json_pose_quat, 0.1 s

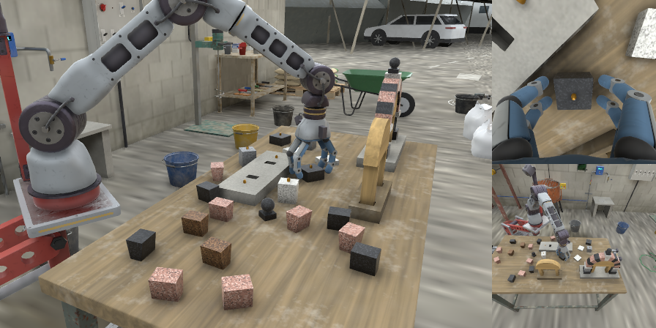R 895 -283 26, 0 1 -100, 99 -16 0, 76, tips 18 -46 147, 18 46 147, -18 46 147, -18 -46 147. Base. Camera 174 -1028 423, 52 78 -35, 83 -56 0
{"arm": {"position": [0.895, -0.283, 0.026], "rotation": [0.003, -0.762, -0.648, -0.002], "gripper": 0.076, "thumb": [0.018, -0.046, 0.147], "index": [0.018, 0.046, 0.147], "middle": [-0.018, 0.046, 0.147], "ring": [-0.018, -0.046, 0.147]}, "base": [0.000, 0.000, 0.000]}

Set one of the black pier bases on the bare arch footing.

{"arm": {"position": [0.895, -0.283, 0.023], "rotation": [0.002, -0.762, -0.648, -0.002], "index": [0.018, 0.046, 0.146], "middle": [-0.018, 0.046, 0.146], "ring": [-0.018, -0.046, 0.146]}}
